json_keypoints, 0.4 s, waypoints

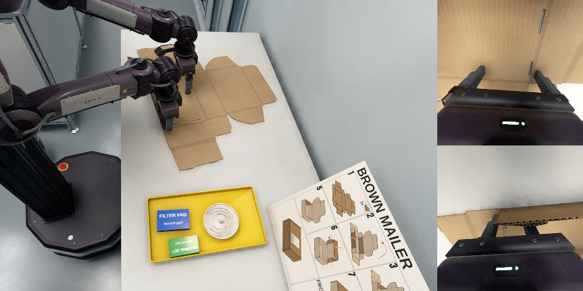R 385 -103 871, 1 0 -100, -2 100 0, 50. L 495 74 865, 2 0 -100, 0 100 0, 110. Base. Camera 242 -641 1589, 32 46 -83, 92 -35 16
{"right": {"points": [383.6, -103.1, 990.9, 385.5, -137.9, 870.9, 384.4, -68.1, 870.9]}, "left": {"points": [493.3, 74.4, 984.8, 495.4, 139.3, 864.7, 495.1, 9.3, 864.8]}, "base": [0.0, 0.0, 0.000]}

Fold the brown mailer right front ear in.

{"right": {"points": [416.6, -158.4, 990.9, 418.1, -192.9, 870.9, 416.8, -123.5, 871.0]}, "left": {"points": [491.5, 75.7, 972.8, 493.5, 139.9, 852.5, 493.7, 9.9, 853.3]}, "base": [-0.4, 0.0, 0.000]}
